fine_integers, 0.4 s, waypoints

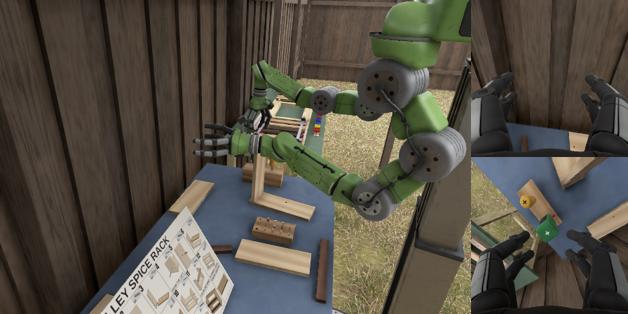R 619 -292 283, 3 -1 -100, 40 92 0, 58, tips 18 -39 147, 18 36 147, -18 36 147, -18 -36 147. L 583 194 402, 94 33 2, 33 -94 1, 113, tips 18 65 146, 18 -64 147, -18 -64 147, -18 65 147. Base. Camera 50 965 790, 43 -79 -43, -87 -49 3
61894,-29178,28288,6378,30397,-68,5819,1842,-3865,14704,1842,3554,14704,-1842,3554,14704,-1842,-3553,14704,58253,19444,40220,-20163,-3511,-20608,11313,1836,6493,14647,1842,-6420,14705,-1842,-6441,14692,-1842,6524,14665,0,0,0

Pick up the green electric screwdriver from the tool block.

61923,-30258,25914,8747,30174,39,5146,1842,-3443,14708,1842,3385,14681,-1842,3385,14681,-1842,-3384,14681,58280,19463,40201,-20174,-3518,-20598,11318,1836,6459,14657,1842,-6427,14695,-1842,-6446,14683,-1842,6530,14659,-11,-7,-2
